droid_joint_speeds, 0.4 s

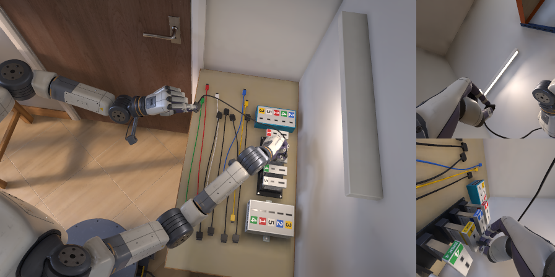R joints 42 21 12 66 5 -59 -60, 716 -546 932, 23 -68 -70, 93 37 -6, 3, tips 14 38 125, 23 56 125, 7 56 126, -10 43 56, -22 42 50. L joints 86 9 -98 84 -69 -32 140, 605 -232 1164, 58 -77 -27, 2 35 -94, 0, tips 16 -35 124, 16 -53 126, 7 -45 63, -10 -43 56, -22 -42 51. Torso joints 702. Base. Camera 207 -480 2000, 37 17 -91, 50 -86 4

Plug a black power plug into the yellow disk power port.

[0.00, 0.00, 0.00, -0.01, 0.00, 0.00, 0.00, 1.00, 0.003, 0.017, -0.012, -0.001, -0.010, -0.003, -0.001, -0.008, -0.005, 0.000, 0.000, 0.000, 0.000, 0.000, 0.000, 0.00, 0.00, 0.00, 0.00, 0.00, 0.00, 0.00, 1.00, 0.000, 0.000, 0.000, 0.000, 0.000, 0.000, 0.000, 0.000, 0.000, 0.000, 0.000, 0.000, 0.000, 0.000, 0.000, 0.000, 0.000, 0.000, 0.000]
